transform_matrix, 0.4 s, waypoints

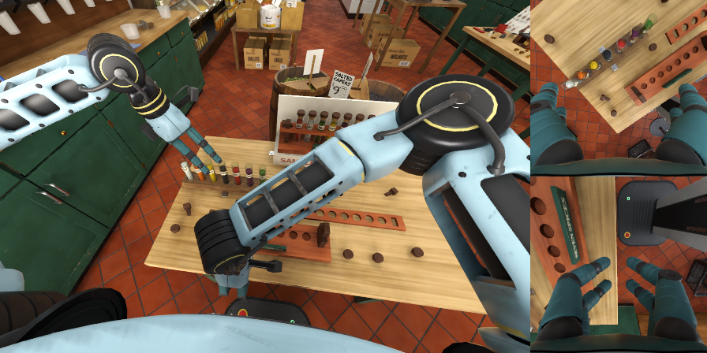R 209 81 102, 0 0 -100, -100 0 0, 20, tips 19 -18 131, 19 18 131, -19 18 131, -19 -18 131. L 442 230 251, 15 -20 -97, -59 -80 8, 112, tips 19 82 121, 19 -82 121, -19 -82 121, -19 81 121. Base. Head 7 52. Camera 127 11 589, 60 7 -79, 12 -99 0
right matrix: -0.002 -1.000 -0.002 0.209 -1.000 0.002 -0.002 0.081 0.002 0.002 -1.000 0.102; gripper: 0.020; thumb: 0.019 -0.018 0.131; index: 0.019 0.018 0.131; middle: -0.019 0.018 0.131; ring: -0.019 -0.018 0.131
left matrix: 0.792 -0.593 0.145 0.442 -0.563 -0.802 -0.201 0.230 0.235 0.077 -0.969 0.251; gripper: 0.112; thumb: 0.019 0.082 0.121; index: 0.019 -0.082 0.121; middle: -0.019 -0.082 0.121; ring: -0.019 0.081 0.121
base: 0.000 0.000 0.000
head: 0.122 0.913

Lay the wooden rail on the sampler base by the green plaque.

right matrix: -0.001 -1.000 -0.006 0.250 -1.000 0.001 0.004 0.027 -0.004 0.006 -1.000 0.141; gripper: 0.060; thumb: 0.019 -0.038 0.131; index: 0.019 0.038 0.131; middle: -0.019 0.038 0.131; ring: -0.019 -0.038 0.131
left matrix: 0.791 -0.593 0.150 0.442 -0.564 -0.802 -0.196 0.231 0.236 0.071 -0.969 0.252; thumb: 0.018 0.082 0.121; ring: -0.019 0.082 0.120
